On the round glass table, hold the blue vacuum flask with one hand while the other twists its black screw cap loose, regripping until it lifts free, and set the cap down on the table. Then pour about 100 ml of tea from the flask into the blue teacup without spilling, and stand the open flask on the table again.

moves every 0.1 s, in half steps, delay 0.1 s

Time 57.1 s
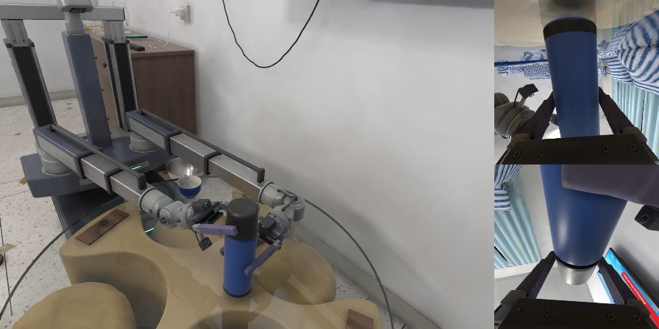C530 R504600367571458444562500578080e439626416 L498632365433510426574500433072e521626428

R493498495500550500500
R493500495500548500481
R495502496502532501500
hold
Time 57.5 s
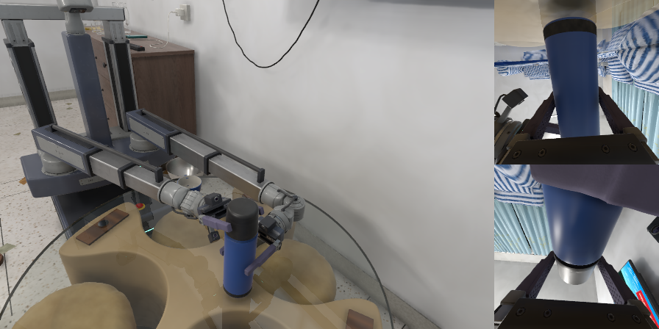C530 R504600366554458427581500559080e449626424 L498632365433510426574500433072e521626428

R498498499500504500500
hold
hold
R500496500500496500500
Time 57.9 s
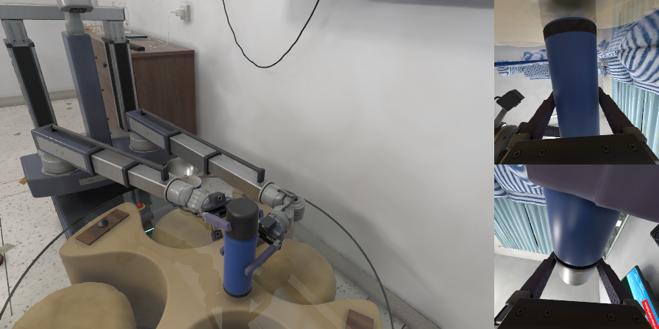C530 R503600366551459425583500556073e449626425 L498632365433510426574500433072e521626428

R501496503498484499500
R501496503498470499500
R502496505498460499500
R500494504498456499500
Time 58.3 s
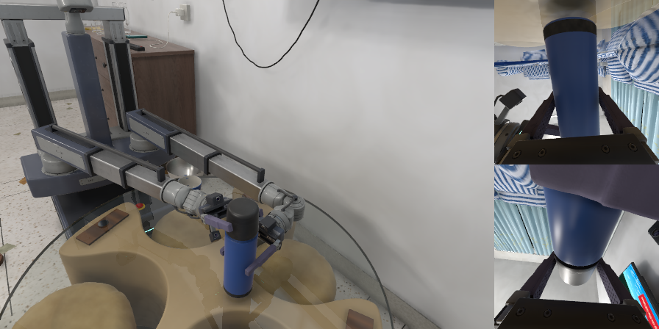C530 R504600366561459432575500567073e443626420 L498632365434510426575500433072e521626428

R500494504498456499500
R500494504498456499500
R500494504498456499500
R500494504498456499500
